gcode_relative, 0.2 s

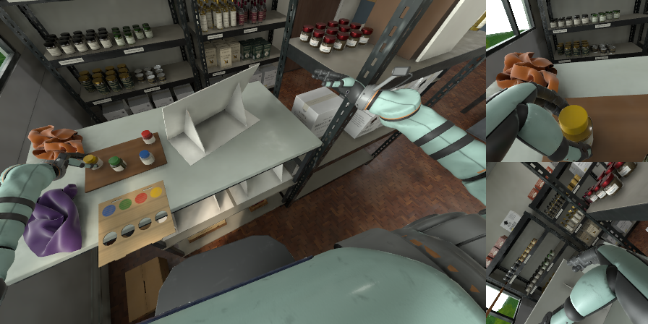R 462 -375 339, 42 90 10, 89 -40 -22, 81, tips 13 -10 103, 18 89 104, 3 90 105. L 623 422 44, 33 -49 -81, -82 -57 0, 47, tips 13 -9 105, 18 -69 105, 4 -67 105. Base. Camera 89 -23 585, 54 -18 -82, -30 -95 2

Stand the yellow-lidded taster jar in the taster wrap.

T2 G91 G1 X0.4 Y-0.4 Z-1.5 A0.0 B0.0 C0.0 S39.1
T2 M100 (thumb) 0.0 -2.2 0.0
T2 M100 (index) 0.0 2.8 0.0
T2 M100 (middle) 0.0 -0.2 0.0
